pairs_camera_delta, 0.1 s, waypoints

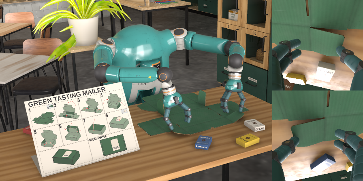R 197 148 1855, 31 93 22, 86 -37 34, 69, tips 0 -45 146, 12 41 147, -12 41 147. L 469 91 1970, -3 100 9, 91 -1 41, 69, tips 0 46 146, 12 -40 146, -12 -41 147. Base. Camera 1608, -5 -94 -34

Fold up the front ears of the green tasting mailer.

R: position x=+5 y=-12 z=-1 rotation rx=+0.7 ry=-0.2 rz=-1.8 grip=-15 thumb thumb_x=+0 thumb_y=+9 thumb_z=-1 index index_x=+0 index_y=+0 index_z=+0 middle middle_x=+0 middle_y=+0 middle_z=+0 | L: position x=-6 y=-9 z=-6 rotation rx=-0.8 ry=-0.1 rz=+1.8 grip=-14 thumb thumb_x=+0 thumb_y=-8 thumb_z=+0 index index_x=+0 index_y=-1 index_z=+0 middle middle_x=+0 middle_y=-1 middle_z=+0 | base forward=+0 left=+0 turn_left=+0.0
